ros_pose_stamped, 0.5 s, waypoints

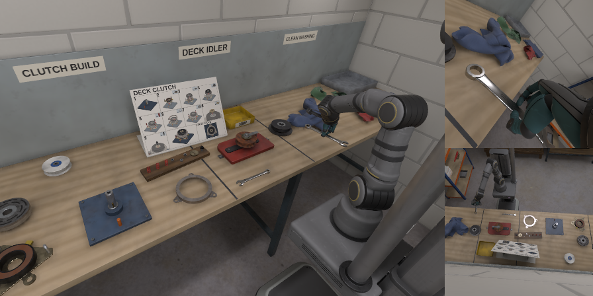R 389 -224 120, 0 1 -100, 10 -99 -1, 7, tips 15 25 91, 16 50 92, 5 37 53. Base. Camera -125 702 735, 65 -45 -61, -54 -84 5
pose: {position: {x: 0.3888, y: -0.2241, z: 0.1204}, orientation: {x: -0.999, y: -0.050, z: -0.001, w: 0.005}}
gripper: {position: 0.0067}
thumb: {thumb_x: 0.0148, thumb_y: 0.0245, thumb_z: 0.0911}
index: {index_x: 0.0158, index_y: 0.0501, index_z: 0.0920}
middle: {middle_x: 0.0052, middle_y: 0.0375, middle_z: 0.0532}
base: {forward: 0.0000, left: 0.0000, turn_left: 0.000}

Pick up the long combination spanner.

pose: {position: {x: 0.3846, y: -0.2404, z: 0.0436}, orientation: {x: -1.000, y: -0.021, z: -0.001, w: 0.003}}
gripper: {position: 0.0000}
thumb: {thumb_x: 0.0151, thumb_y: 0.0314, thumb_z: 0.0878}
index: {index_x: 0.0169, index_y: 0.0424, index_z: 0.0875}
middle: {middle_x: 0.0052, middle_y: 0.0370, middle_z: 0.0538}
base: {forward: 0.0000, left: -0.0001, turn_left: 0.000}
